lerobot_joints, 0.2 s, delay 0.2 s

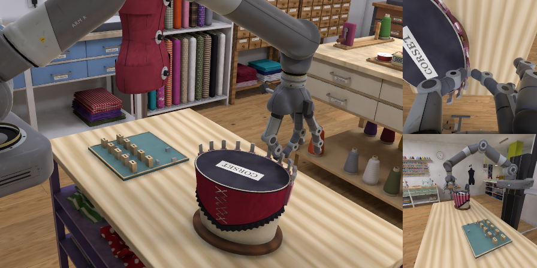R joints 23 48 -4 70 -17 74 -39, 666 -294 1002, -2 0 -100, 99 -16 -2, 6, tips 0 -18 176, 30 95 176, 0 12 178, -30 94 176. Torso joints 820. Base. Camera -201 -898 1520, 63 65 -42, 73 -68 4
{"j1.pos": 23.2, "j2.pos": 48.5, "j3.pos": -4.3, "j4.pos": 70.3, "j5.pos": -17.3, "j6.pos": 73.6, "j7.pos": -38.9, "grip.pos": 4, "thumb_x.pos": 0.0, "thumb_y.pos": -17.7, "thumb_z.pos": 175.6, "index_x.pos": 30.3, "index_y.pos": 94.7, "index_z.pos": 176.2, "middle_x.pos": 0.0, "middle_y.pos": 11.9, "middle_z.pos": 178.1, "ring_x.pos": -30.3, "ring_y.pos": 94.1, "ring_z.pos": 176.4, "t1.pos": 819.9, "forward.pos": 0.0, "left.pos": 0.0, "turn_left.pos": 0.0}

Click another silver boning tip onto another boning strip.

{"j1.pos": 20.8, "j2.pos": 44.6, "j3.pos": -5.3, "j4.pos": 72.5, "j5.pos": -17.2, "j6.pos": 76.0, "j7.pos": -34.2, "grip.pos": 18, "thumb_x.pos": 0.0, "thumb_y.pos": -26.2, "thumb_z.pos": 175.5, "index_x.pos": 30.3, "index_y.pos": 113.0, "index_z.pos": 166.2, "middle_x.pos": 0.0, "middle_y.pos": 24.0, "middle_z.pos": 178.0, "ring_x.pos": -30.3, "ring_y.pos": 117.2, "ring_z.pos": 163.3, "t1.pos": 819.9, "forward.pos": 0.0, "left.pos": 0.0, "turn_left.pos": 0.0}
